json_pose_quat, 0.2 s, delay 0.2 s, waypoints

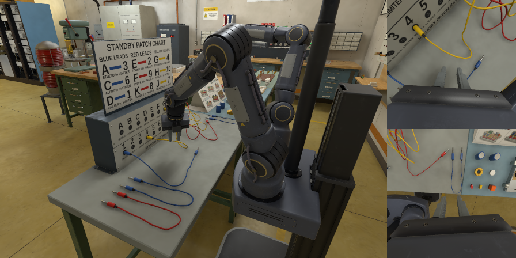R 340 -421 311, 0 0 -100, 14 -99 0, 25. L 450 93 112, 23 -26 -94, -77 -64 -1, 26. Base. Camera 19 797 544, 39 -81 -43, -90 -44 1
{"right": {"position": [0.340, -0.421, 0.311], "rotation": [0.000, -0.997, -0.072, 0.000], "gripper": 0.025}, "left": {"position": [0.450, 0.093, 0.112], "rotation": [0.069, 0.892, -0.418, 0.159], "gripper": 0.026}, "base": [0.000, 0.000, 0.000]}

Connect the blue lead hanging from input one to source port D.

{"right": {"position": [0.341, -0.421, 0.311], "rotation": [0.004, -0.997, -0.075, -0.002]}, "left": {"position": [0.392, 0.020, 0.093], "rotation": [0.086, 0.791, -0.594, 0.117]}}
